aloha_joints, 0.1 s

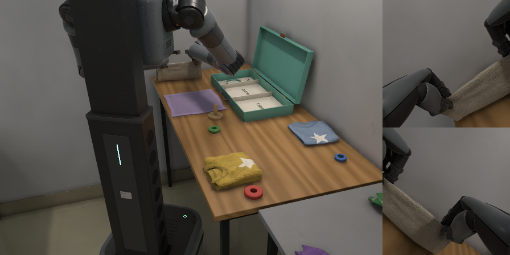R joints 27 29 -44 87 13 -31 30, 666 -57 104, 33 17 -93, 82 44 37, 0, tips 15 37 123, 24 52 125, 6 52 124, -13 48 121. L joints 19 20 -51 93 -31 -83 87, 583 107 104, 33 17 -93, -82 -43 -37, 1, tips 17 -36 124, 24 -54 126, 6 -53 125, -13 -48 121. Torso joints 721. Base. Camera -1123 -586 725, 83 27 -48, 28 -96 -5
[0.334, 0.351, -0.896, 1.630, -0.545, -1.441, 1.519, 0.01, 0.017, -0.036, 0.124, 0.024, -0.054, 0.126, 0.006, -0.053, 0.125, -0.013, -0.048, 0.121, 0.463, 0.505, -0.773, 1.523, 0.234, -0.547, 0.524, 0.00, 0.015, 0.037, 0.123, 0.024, 0.052, 0.125, 0.006, 0.052, 0.124, -0.013, 0.048, 0.121, 0.721, 0.000, 0.000, 0.000]

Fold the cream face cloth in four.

[0.309, 0.340, -0.917, 1.645, -0.575, -1.460, 1.530, 0.00, 0.022, -0.076, 0.103, 0.022, -0.027, 0.112, 0.006, -0.041, 0.118, -0.013, -0.048, 0.121, 0.414, 0.530, -0.764, 1.575, 0.217, -0.546, 0.528, 0.00, 0.022, 0.075, 0.104, 0.022, 0.027, 0.112, 0.006, 0.041, 0.119, -0.012, 0.048, 0.121, 0.721, 0.000, 0.000, 0.000]
